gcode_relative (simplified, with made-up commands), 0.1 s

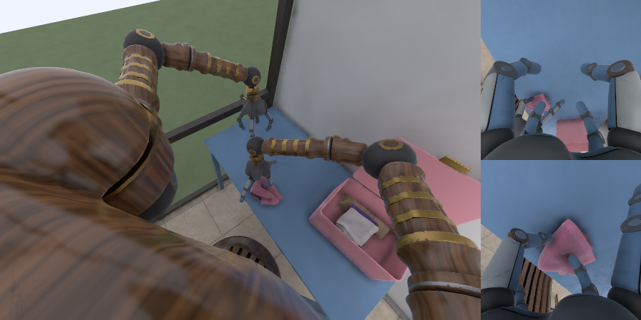R 471 183 834, -2 -18 -98, -9 -98 18, 54, tips 0 -36 179, 146 0 157, 0 37 179, -145 0 158. L 682 354 959, -7 -20 -98, 92 37 -14, 109, tips 0 64 179, 64 0 179, 0 -64 179, -64 0 179. Base. Head 35 58. Camera 95 44 1684, 43 30 -85, 57 -82 0

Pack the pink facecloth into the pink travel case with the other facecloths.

T1 G91 G1 X-0.5 Y0.7 Z-2.3 A0.0 B0.0 C0.0 S54.0
T2 G91 G1 X0.0 Y0.0 Z0.0 A0.0 B0.0 C0.0 S109.3
